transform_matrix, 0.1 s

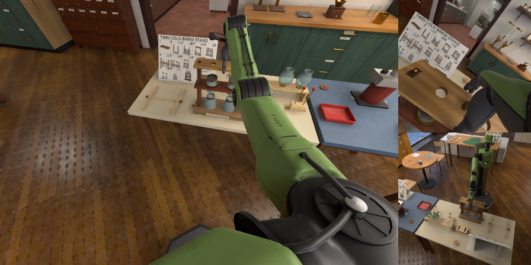R 725 -455 292, 2 1 -100, 82 -58 1, 96, tips 16 -10 124, 23 102 126, 6 103 125, -10 40 66. Base. Head -25 52. Camera 118 -32 685, 56 -26 -79, -42 -91 0
matrix: 0.577 0.817 0.020 0.725 0.817 -0.577 0.013 -0.455 0.022 0.009 -1.000 0.292; gripper: 0.096; thumb: 0.016 -0.010 0.124; index: 0.023 0.102 0.126; middle: 0.006 0.103 0.125; ring: -0.010 0.040 0.066
base: 0.000 0.000 0.000
head: -0.437 0.909

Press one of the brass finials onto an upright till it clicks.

matrix: 0.576 0.817 0.021 0.725 0.817 -0.576 0.014 -0.455 0.024 0.009 -1.000 0.292; thumb: 0.015 -0.010 0.124; index: 0.024 0.104 0.125
